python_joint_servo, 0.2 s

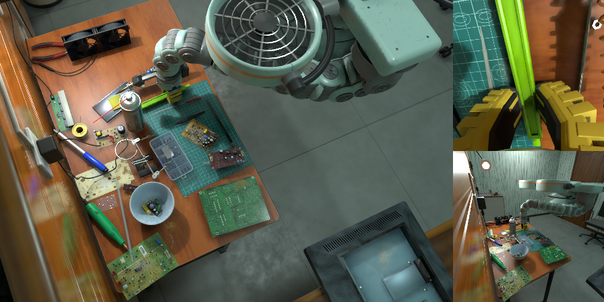R joints 105 32 11 0 -1 -33 -41, -9 -429 24, 4 0 -100, -100 -7 -4, 15. Torso joints 417. Camera 575 -636 1167, -29 23 -93, 43 90 9
arm.servo_j([1.835, 0.562, 0.195, 0.004, -0.010, -0.571, -0.722])
arm.gripper.move(0.015)
torso.move(0.417)

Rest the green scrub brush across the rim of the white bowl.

arm.servo_j([1.757, 0.569, 0.249, 0.007, -0.036, -0.581, -0.756])
arm.gripper.move(0.012)
torso.move(0.424)
